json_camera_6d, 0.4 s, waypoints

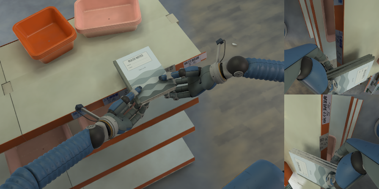R 96 -62 1315, -100 5 -1, 1 41 91, 24, tips 28 56 197, 36 107 199, 8 105 199, -21 101 193. L -19 -5 1292, 62 -72 31, -2 -41 -91, 24, tips 27 -55 197, 36 -106 199, 7 -103 199, -22 -100 193. Camera 1523, -8 -53 -85
{"right": {"position": [0.096, -0.062, 1.315], "rotation": [-0.044, -0.909, 0.414, 0.013, 0.413, 0.910], "gripper": 0.024, "thumb": [0.028, 0.056, 0.197], "index": [0.036, 0.107, 0.199], "middle": [0.008, 0.105, 0.199], "ring": [-0.021, 0.101, 0.193]}, "left": {"position": [-0.019, -0.005, 1.292], "rotation": [-0.785, -0.558, 0.268, -0.019, -0.412, -0.911], "gripper": 0.024, "thumb": [0.027, -0.055, 0.197], "index": [0.036, -0.106, 0.199], "middle": [0.007, -0.103, 0.199], "ring": [-0.022, -0.100, 0.193]}}

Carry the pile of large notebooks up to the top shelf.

{"right": {"position": [0.071, -0.073, 1.344], "rotation": [-0.035, -0.914, 0.404, 0.006, 0.404, 0.915], "gripper": 0.009, "thumb": [0.025, 0.074, 0.190], "index": [0.036, 0.092, 0.195], "middle": [0.008, 0.101, 0.197], "ring": [-0.021, 0.100, 0.192]}, "left": {"position": [-0.044, -0.016, 1.322], "rotation": [-0.790, -0.558, 0.254, -0.007, -0.406, -0.914], "gripper": 0.009, "thumb": [0.023, -0.074, 0.191], "index": [0.036, -0.091, 0.195], "middle": [0.008, -0.099, 0.197], "ring": [-0.022, -0.097, 0.192]}}
